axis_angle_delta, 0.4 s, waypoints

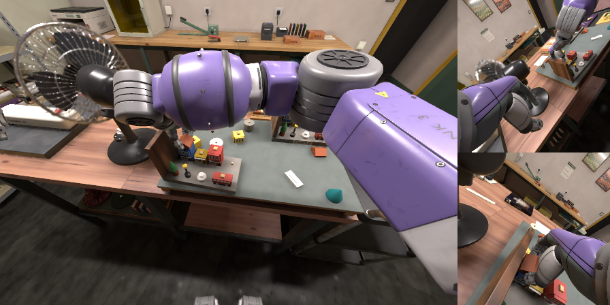R 476 134 143, 2 -2 -100, 98 -20 2, 34, tips 15 22 124, 24 70 125, 6 71 125, -10 43 56. L 330 431 283, 0 0 -100, -87 49 0, 29, tips 15 -24 124, 24 -68 125, 6 -70 125, -10 -40 66. Base. Head 0 49. Camera 141 0 465, 66 0 -75, 0 -100 0

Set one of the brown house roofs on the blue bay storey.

right position: -0.1 -0.1 -1.5; gripper: 1.9; thumb: 0.3 3.0 -1.0; index: -0.2 -1.6 -0.5; middle: -0.1 -1.6 -0.6; ring: 0.0 0.0 0.0
left position: 0.0 0.0 -0.1; gripper: 2.9; thumb: 0.0 0.0 0.0; index: 0.0 0.0 0.0; middle: 0.0 -0.1 0.0; ring: 0.0 0.0 0.0
